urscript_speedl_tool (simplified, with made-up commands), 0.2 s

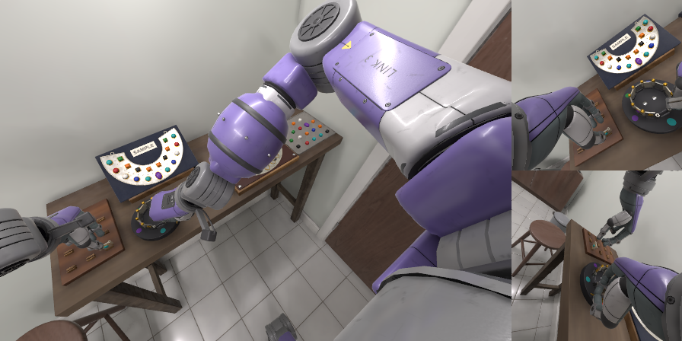R -204 478 219, -9 97 23, -99 -8 -7, 0, tips 17 40 106, 19 52 108, 6 45 64, -11 42 57. L -357 442 151, 6 100 -7, 62 -9 -78, 15, tips 15 -32 124, 24 -62 126, 6 -62 125, -10 -40 66. Base. Head -34 52. Camera 509, 0 79 62, 100 0 0

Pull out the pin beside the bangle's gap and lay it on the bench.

right: speedl(in_tool([-0.030, -0.033, 0.013, 0.12, 0.14, 0.64]), a=5)
right: rq_move(255)
right: set_thumb([0.000, 0.000, 0.000])
right: set_index([0.000, 0.000, 0.000])
right: set_middle([0.000, 0.000, 0.000])
right: set_ring([0.000, 0.000, 0.000])
left: speedl(in_tool([0.000, 0.000, 0.000, 0.01, -0.02, 0.00]), a=5)
left: rq_move(215)
left: set_thumb([0.000, 0.000, 0.000])
left: set_index([0.000, 0.000, 0.000])
left: set_middle([0.000, 0.000, 0.000])
left: set_ring([0.000, 0.000, 0.000])
set_base([0.000, 0.000, 0.00])
set_head([0.00, 0.00])
